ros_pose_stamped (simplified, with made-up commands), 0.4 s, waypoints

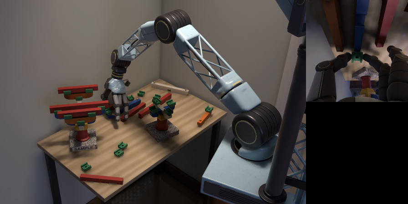R 828 -213 52, 8 33 -94, -95 32 3, 30, tips 0 -28 175, 30 95 176, 0 26 177, -30 96 176. Camera -102 1186 1226, 36 -74 -56, -89 -45 1
pose: {position: {x: 0.8280, y: -0.2130, z: 0.0519}, orientation: {x: -0.571, y: 0.803, z: 0.111, w: 0.130}}
gripper: {position: 0.0300}
thumb: {thumb_x: 0.0000, thumb_y: -0.0275, thumb_z: 0.1749}
index: {index_x: 0.0303, index_y: 0.0948, index_z: 0.1764}
middle: {middle_x: 0.0000, middle_y: 0.0258, middle_z: 0.1775}
ring: {ring_x: -0.0303, ring_y: 0.0957, ring_z: 0.1761}

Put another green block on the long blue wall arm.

pose: {position: {x: 0.8267, y: -0.2146, z: 0.0627}, orientation: {x: -0.570, y: 0.803, z: 0.110, w: 0.130}}
gripper: {position: 0.0371}
thumb: {thumb_x: 0.0000, thumb_y: -0.0323, thumb_z: 0.1750}
index: {index_x: 0.0303, index_y: 0.0953, index_z: 0.1761}
middle: {middle_x: 0.0000, middle_y: 0.0288, middle_z: 0.1774}
ring: {ring_x: -0.0303, ring_y: 0.0954, ring_z: 0.1763}
